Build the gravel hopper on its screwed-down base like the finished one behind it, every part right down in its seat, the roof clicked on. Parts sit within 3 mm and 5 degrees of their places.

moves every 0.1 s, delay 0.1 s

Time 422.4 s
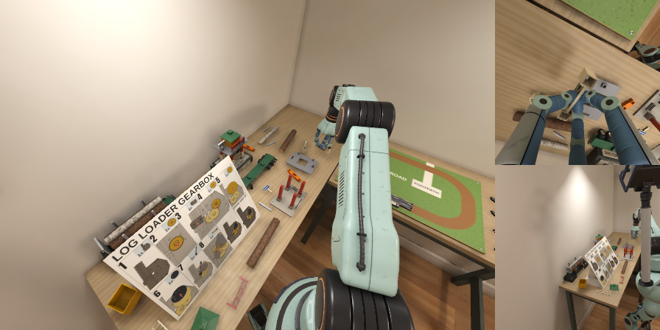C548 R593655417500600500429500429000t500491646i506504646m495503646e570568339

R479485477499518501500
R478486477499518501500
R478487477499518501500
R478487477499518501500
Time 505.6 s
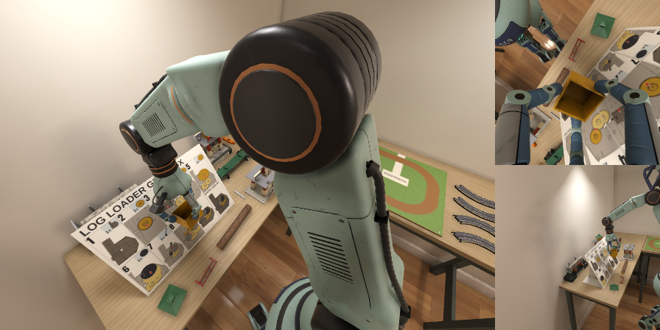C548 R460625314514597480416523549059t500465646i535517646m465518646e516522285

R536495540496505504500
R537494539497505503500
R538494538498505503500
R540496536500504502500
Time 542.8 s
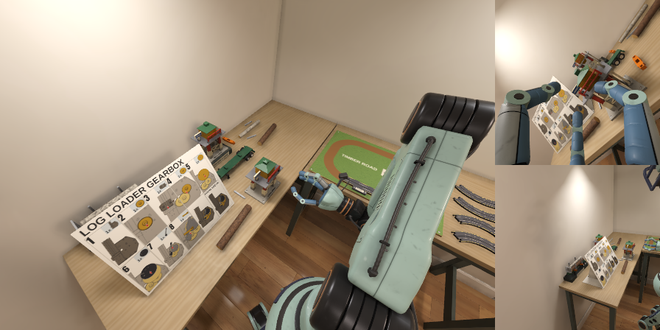C548 R552640352420496560496600502059t500462647i533519647m468519646e595556321

hold
hold
hold
hold
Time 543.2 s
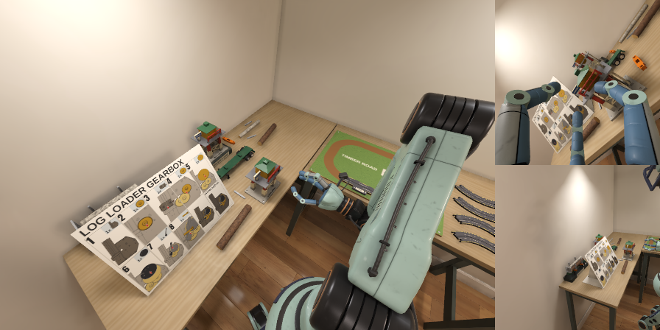C548 R552640352420496560496600502059t500462647i533519647m468519646e595556321

hold
hold
hold
hold
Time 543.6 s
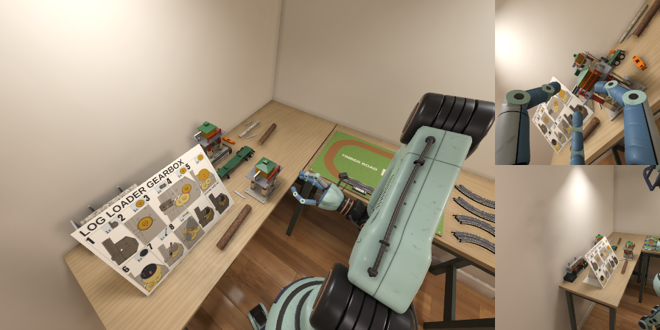C548 R552640352420496560496600502059t500462647i533519647m468519646e595556321

done
